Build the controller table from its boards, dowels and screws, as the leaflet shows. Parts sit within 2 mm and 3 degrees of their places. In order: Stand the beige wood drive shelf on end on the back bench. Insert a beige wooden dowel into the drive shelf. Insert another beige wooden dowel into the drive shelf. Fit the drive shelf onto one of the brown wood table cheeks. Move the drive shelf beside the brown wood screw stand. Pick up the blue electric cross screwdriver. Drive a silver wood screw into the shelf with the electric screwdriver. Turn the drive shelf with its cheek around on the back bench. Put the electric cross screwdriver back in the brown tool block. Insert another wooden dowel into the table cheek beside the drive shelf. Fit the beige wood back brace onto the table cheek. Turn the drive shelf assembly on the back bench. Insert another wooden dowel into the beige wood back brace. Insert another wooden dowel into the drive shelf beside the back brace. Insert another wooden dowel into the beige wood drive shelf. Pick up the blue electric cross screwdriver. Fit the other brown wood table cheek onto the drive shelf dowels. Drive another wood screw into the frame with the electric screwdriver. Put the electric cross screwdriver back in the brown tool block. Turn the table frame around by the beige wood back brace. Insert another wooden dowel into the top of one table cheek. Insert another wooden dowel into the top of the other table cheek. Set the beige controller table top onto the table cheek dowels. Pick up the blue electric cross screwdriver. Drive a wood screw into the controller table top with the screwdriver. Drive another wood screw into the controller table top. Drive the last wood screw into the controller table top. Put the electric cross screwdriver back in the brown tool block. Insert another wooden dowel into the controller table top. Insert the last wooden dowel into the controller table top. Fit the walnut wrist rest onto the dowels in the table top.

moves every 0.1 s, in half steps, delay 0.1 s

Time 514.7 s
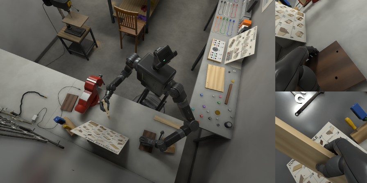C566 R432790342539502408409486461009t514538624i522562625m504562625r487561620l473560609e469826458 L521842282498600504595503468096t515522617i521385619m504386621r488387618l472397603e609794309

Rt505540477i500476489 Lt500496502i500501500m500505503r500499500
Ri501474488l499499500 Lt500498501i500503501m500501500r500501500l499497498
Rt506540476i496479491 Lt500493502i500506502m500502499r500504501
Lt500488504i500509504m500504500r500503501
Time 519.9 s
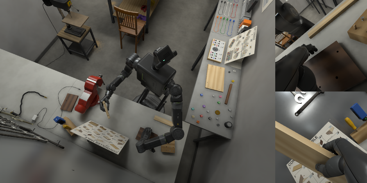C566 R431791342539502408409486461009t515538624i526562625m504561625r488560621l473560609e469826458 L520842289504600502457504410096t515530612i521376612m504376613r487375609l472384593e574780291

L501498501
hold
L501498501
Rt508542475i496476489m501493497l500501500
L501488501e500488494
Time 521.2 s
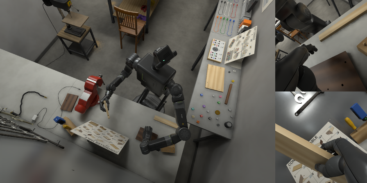C566 R431791342539502408409486461009t516537625i530560624m505561625r488560620l474559609e469826458 L522826289499600502476502403096t515530612i521376612m504376613r487375609l471379589e584769288

L520480501501462510500
L520482501503462509500
Rt508542474r501493497l498501501 L521486499501462507500
L523488498501464507500
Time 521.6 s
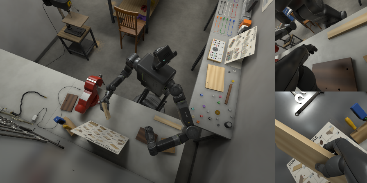C566 R432790342539503408409486461009t516538625i523562625m505561625r488558619l475558608e469826458 L526822288492600502504502400096t515530612i521376612m504376613r487375609l471379589e597767291

L524490499501464507500
R504488499497498500500 L526492498501462507500
R512474492494494503500 L526494498501462507500
R526460475490490504500t507540476i497472487 L527496499501462507500
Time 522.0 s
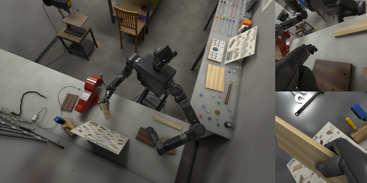C566 R432790341540502408409486460009t517539624i523564625m505561625r488558619l473559609e469826458 L530820288487599499531503405096t515530612i521376612m504376613r487375609l471379589e609764295

R545454457484484507500 L527498499501462504500
R564458442481478507500 L527498496501462504500
R575470434483478508500t506540476i501473488 L527498496501462504500
R584482429484478507500 L530498497501462504500
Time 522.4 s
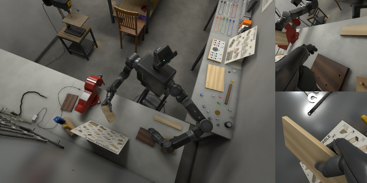C566 R441781333550495413415478452008t518539624i518564625m505560625r488554617l473559609e464826451 L536820287484599496556506417096t515530612i521376612m504376613r487375609l471379589e621759301

R588490430487478507500 L528498498501462504500
R590496432490478507500t503540476i498472487 L528498498498462504500
R588500433493478507500 L528498498498462504500
R591504433497478506500 L530500497500462503500
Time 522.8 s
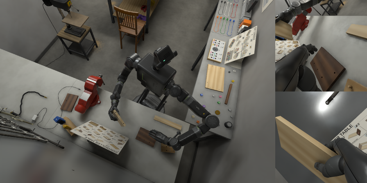C566 R460779319563491423425469442008t519539624i522564625m505561625r488556618l473559609e458824440 L542820286483598492576508436096t515530612i521376612m504376613r487375609l471379589e630752308

R592508435500478506500 L527500496500462503500
R594514436503478503500 L527498496500462503500
R592518437504480502500 L528496495499460501500
R591522439507480502500 L528498495499460501500
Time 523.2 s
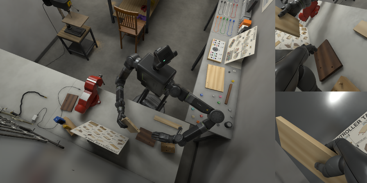C566 R481781305575492434436466431008t518539624i522564625m505561625r488556618l473559609e453821426 L548820284484598487591510459096t515530612i521376612m504376613r487375609l471379589e637744315

R591526442511480500500e520486428 L527498496499462501500
R591532444514478498500t503539477e527486430 L527496496499462501500
R591540447517478495500e527484433 L526494495496462501500
R582548450520480495500e526482437 L524496494496462501500
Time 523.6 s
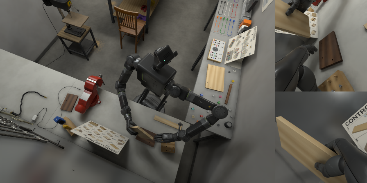C566 R501787293584497446447471420008t518539624i522564625m505561625r488556618l473559609e455817411 L555820283487598482599510487096t515530612i521376612m504376613r487375609l471379589e640736321

R572556457523482492500 L524496494497462500500
R556552466520484492500 L521494493497464500500
R537542478516488493500e522492471 L516492496497472500500
R520524489510494496500t502539477e502488479 L509494497497480500500
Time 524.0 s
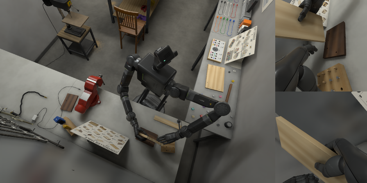C566 R517798285591500458458486410008t518539624i522564625m505561625r488556618l473559609e462815401 L561820281493597477598511514096t515530612i521376612m504376613r487375609l471379589e639725324

R507510496e496490487
R501502499501498499500
hold
R500496503500500500500
